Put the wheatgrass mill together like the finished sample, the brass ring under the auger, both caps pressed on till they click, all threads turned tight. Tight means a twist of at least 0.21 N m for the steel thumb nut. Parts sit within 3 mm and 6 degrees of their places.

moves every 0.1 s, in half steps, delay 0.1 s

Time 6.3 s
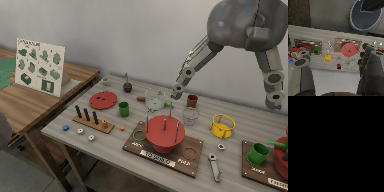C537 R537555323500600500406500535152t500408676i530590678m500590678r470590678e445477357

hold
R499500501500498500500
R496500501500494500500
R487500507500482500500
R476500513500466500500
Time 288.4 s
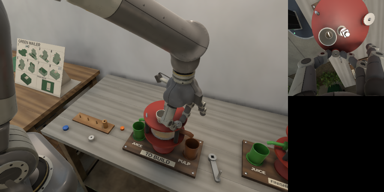C537 R525610354503600503577496564026t500474675i530599675m500523678r470599675e438497327

Rt500497500
Rt500497500
R500500500
R500498500t500497501
R500496500t500497501
Rt500500501i500505497m500501500r500505497
Ri500514491m500502500r500514491
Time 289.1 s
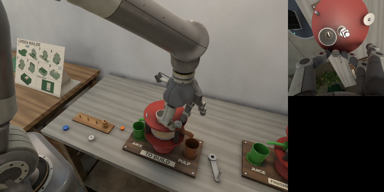C537 R525610354503600503576496564032t500470675i530599675m500525678r470599675e438497327

Rt500501500i500515491r500519487
Ri500515490r500515489
R500502500i500512490r500512491
R500504500i500508493r500508494
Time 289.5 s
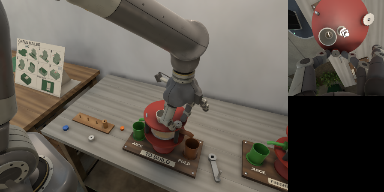C537 R525609354503600503576496564033t500471676i530615665m500527678r470616664e438497327

R500504500t500505500i500507494m500495500r500506495
Rr500502498
Rm500495500
Rt500505500m500495500
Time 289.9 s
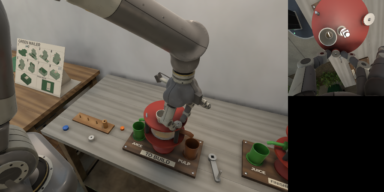C537 R525610354503600503576496564026t500474676i530625657m500523678r470622659e438497327

Rt500501500m500499500
Rt500508497i500498502m500488495r500502498
R500504500t500516494i500494505m500475489r500498501
Rt500523491i500491508m500467484r500495504
R500502500500504500500t500521491i500492507r500493505
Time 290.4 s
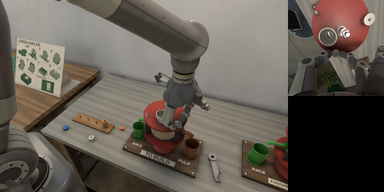C537 R525610354503600503576496564022t500476675i530621660m500521677r470617663e438497327

R500502500500512500500t500521492i500492506r500495504
R500502500501516499500i500492506m500467485r500497502
R500502500501512499500i500494504
R501502499500508500500r500499500
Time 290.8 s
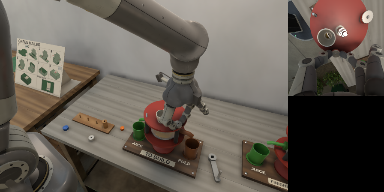C537 R525610354503600503581496558021t500477675i530608670m500521677r470607671e438497327

R503502500500508500500
R501502501500508500500
R500502500500510500500
R501502499500510500500
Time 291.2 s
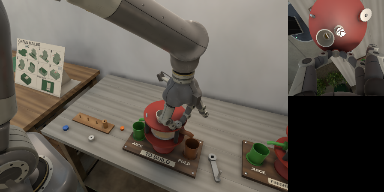C537 R525610354503600502584496554021t500476675i530604673m500521677r470602674e438497327

R500502500501508499500
R500502500501508499500
R500500500500498500500
hold
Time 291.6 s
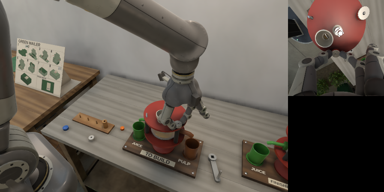C537 R525610354503600502586496551021t500476675i530604673m500521677r470602674e437497327

hold
hold
hold
R501502499500512500500
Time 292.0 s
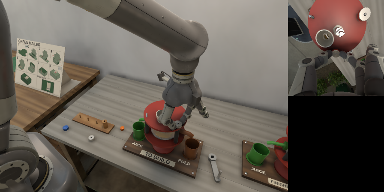C537 R525610354503600502585496553021t500476675i530604673m500521677r470602674e438497327

R503502500500524500500
R503502500500528500500
R501502499500528500500
R501502501500530500500
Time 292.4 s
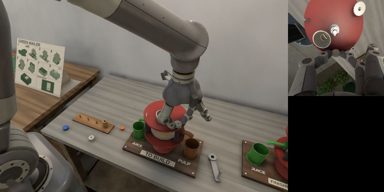C537 R525610353503600502592496539021t500476675i530604673m500520677r470602674e438497328

R500502503500526500500
R500502503500516500500
hold
R500502503
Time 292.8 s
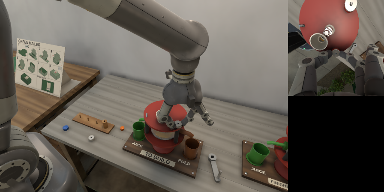C537 R525610353503600501597497525020t500476675i530604673m500520677r470602674e438497328

hold
Rt500516494i500503498m500475490r500505497
Rt500506498i500501499m500491497r500502499
Rt500499500i500501500m500501500r500501500
Rt500498500i500501499m500502500r500499500
Rt500497500m500503500
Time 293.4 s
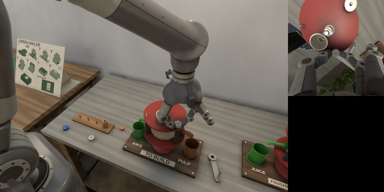C537 R525610353503600501597497525023t500475675i530602674m500521678r470603674e438497328

Rt500496500i500501500m500503500r500498502
Ri500502499m500504500r500501500
Rt500496501
R499500501i500503499r500503498
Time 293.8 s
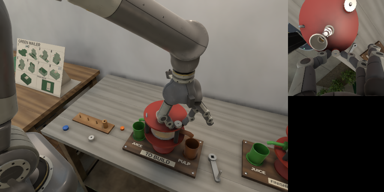C537 R525610354503600501597497524030t500473675i530605672m500526678r470602674e438497329

R499498501t500496501i500503498r500504498
R500496500
Rt500498500
Rt500501500i500508495r500510493
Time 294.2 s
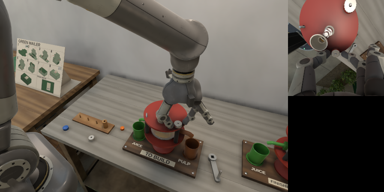C537 R525609354503600501597497524034t500469676i530605672m500527678r470605672e437497328

Ri500514490r500512492
Ri500512491m500501500r500514489
R500498500i500507495r500509493
R500490500i500505496r500508493
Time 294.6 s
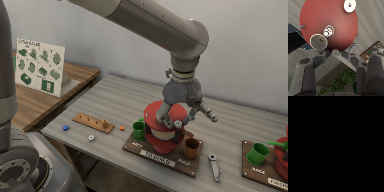C537 R525609354503600501597496524033t500470676i530614666m500527678r470616664e437497328

R499478501t500497500m500503500r500508493
R493452501500502500500i500505496r500505496
R482428504499504499500i500505496r500504496
R456428513497506500500i500505496r500502498
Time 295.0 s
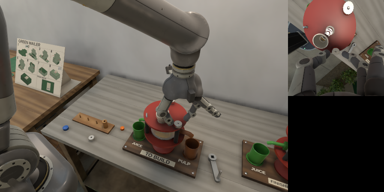C537 R524604354503600501597496524037t500469676i530618663m500529678r470623659e435496326

R429444523494510500500i500505495
R404468531493516499500
R386488539493518499500
R378500540492520500500
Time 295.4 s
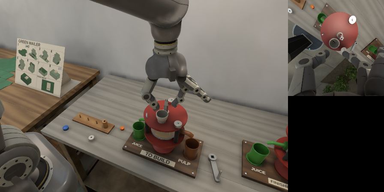C537 R510591358505600498599495516039t500468676i530623658m500530678r470625657e423493316

R377506541492520503500
R377518541492520503500
R377534539493518501500
R383554539493518501500
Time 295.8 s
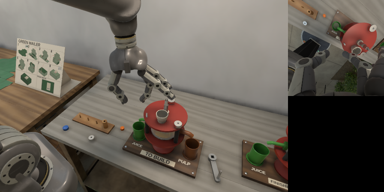C537 R480594368505599490600495499039t500468676i530624657m500530678r470625657e414492305

R390570537492518503500
R393580537493518504500
R395582534494516503500
R397584530496516501500
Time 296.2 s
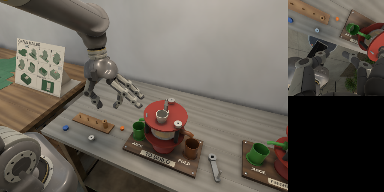C537 R456609376503599484599495486039t500468676i530624657m500530678r470625657e415492312

R401586531496516501500
R419590527497512503500
R443596520499510504500
R470596510500506503500
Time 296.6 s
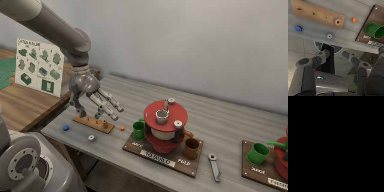C537 R436629382501598479597494476039t500468676i530624657m500530678r470625657e419494329

R490592504
R499580501
R500564500
R501540499
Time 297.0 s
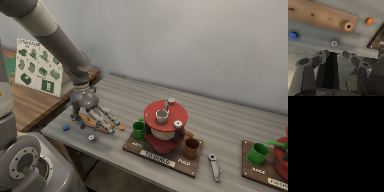C537 R433647383499598478596495474039t500468676i530624657m500530678r470625657e423499344

R501520499
R501506501
hold
R500500500
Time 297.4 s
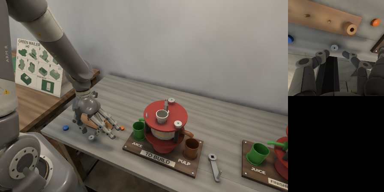C537 R434652383499598479596495474039t500468676i530624657m500530678r470625657e423500346

hold
hold
hold
R500504500
R499510499
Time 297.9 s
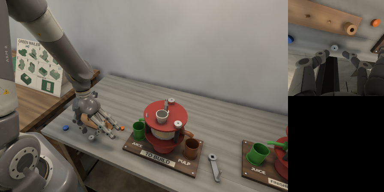C537 R434652383499598480597495474039t500468676i530624657m500530678r470625657e423500347

R496518499
R494526497
R496530499
R499528499
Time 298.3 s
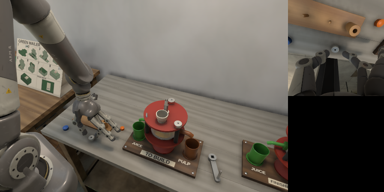C537 R433656383499598479596495474039t500468676i530624657m500530678r470625657e424501350

R500520500
R500512500
hold
R500502500
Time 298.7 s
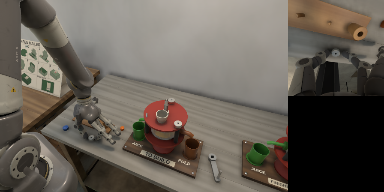C537 R433660382499598479597495474039t500468676i530624657m500530678r470625657e425504354

hold
Rt500508500m500492500
Rt500511500m500488500
Rt500511500m500488500
Rt500501500m500498500
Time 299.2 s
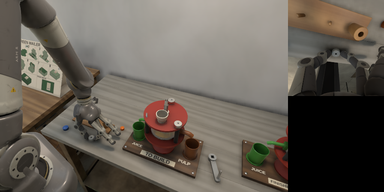C537 R432660383499598480597496474025t500474676i530624657m500523678r470625657e425504354

R501502499t500502499i500497503m500495498r500497503
Rt500505498i500494505m500491496r500493506
Rt500506498i500493506m500490496r500493506
Rt500508498i500492506m500489497r500492506
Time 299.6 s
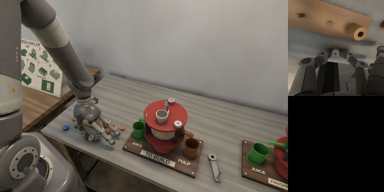C537 R432660382499598480597496474023t500475676i530619661m500521677r470619662e425504354

Ri500492506m500490497r500492506
Ri500492506r500492506
Ri500492505r500492505
R501498499i500492505r500492505
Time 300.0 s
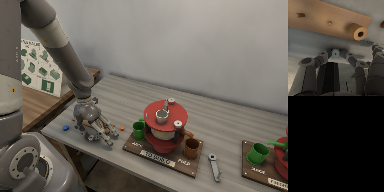C537 R432660382499598480597496474022t500475675i530610668m500521678r470610669e425504354

R501490499i500492505r500493504
R503466500t500506498i500492505m500492497r500492504
R506436500500496500500t500504499i500492504m500495499r500495503
R520412494500484500500t500503499i500498501m500496499r500498501
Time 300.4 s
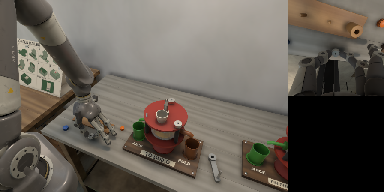C537 R433655382499598480597495475022t500475676i530601673m500521678r470601673e424502351

R541400490500470500500t500504499i500502499m500495498r500501499
R561396484500456500500i500503498m500493498
R575398481499444499500t500505498i500499500m500491497r500499500
R583400479497436500500t500506498i500496502m500490497r500496502
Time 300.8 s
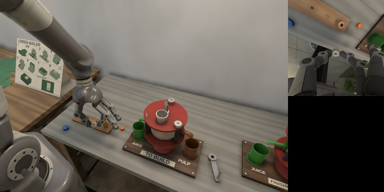C537 R443633380505598482600495501023t500475676i530601673m500521678r470601673e420494330

R586402479497436500500t500507498i500496502r500495502
R589404479499436499500i500496502m500489496r500496502
R589406479497436497500t500508498r500497501
R589416479497436497500i500498501r500498501
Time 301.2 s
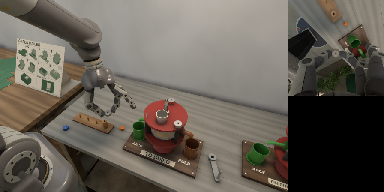C537 R464609375514598487585495553022t500475676i530596676m500521678r470596675e414492309

R593436477499434499500
R595460476499432499500
R595484476499432499500
R586496479499436499500
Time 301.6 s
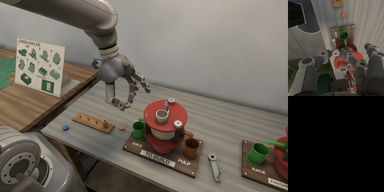C537 R485600370519598495548495588022t500476676i530595676m500521678r470595676e413492304

R572500481499446499500
R554500486500460497500
R531504491500478497500
R513508496499490499500
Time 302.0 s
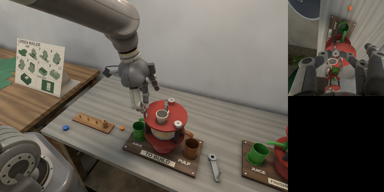C537 R497600367520598501519495598022t500476676i530595676m500521678r470595676e415492306

R504512499t500506498i500499500m500490497
R500514500t500504499i500501500m500494499r500501500
Rt500503499i500505498m500495499r500505498
Ri500508496r500508496
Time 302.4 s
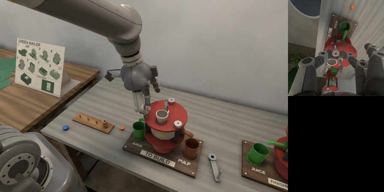C537 R497602367520598501517496598023t500476676i530596676m500522678r470596676e416492307

Ri500508496m500494498r500508496
Ri500507496r500507496
R500500500
R501504499
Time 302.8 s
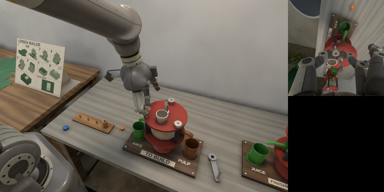C537 R497602367520598501517496598023t500475676i530605671m500522678r470605671e416492307

R501506499
R501506499
R500506500
R500506500
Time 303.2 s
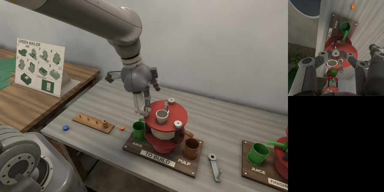C537 R498604366520598501517496598023t500475676i530606670m500522678r470606670e417492308

R500504500
R500504500
R500504500i500501499r500501499
R500506500
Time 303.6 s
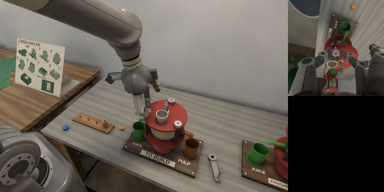C537 R498605366520598501517496598023t500475676i530606670m500522678r470606670e417492309

R500506500
R500506500
R500506500
R500508500
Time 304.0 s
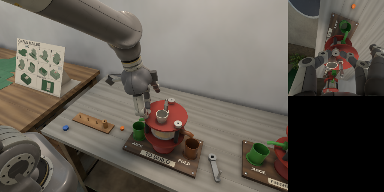C537 R498606367520598501517496598023t500475676i530607670m500522678r470607669e417492309

R500508500
R500508500
R500508500
hold
